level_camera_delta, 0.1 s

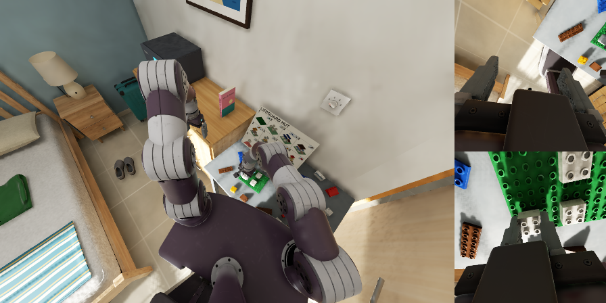R 117 901 384, 0 100 -1, 76 -1 -64, 31. L -160 611 504, 0 100 0, 90 0 -43, 94. Base. Camera 936, 0 85 53, 100 0 0

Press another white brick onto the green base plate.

R501503499500499501490 L500500500500500500500 B500500500
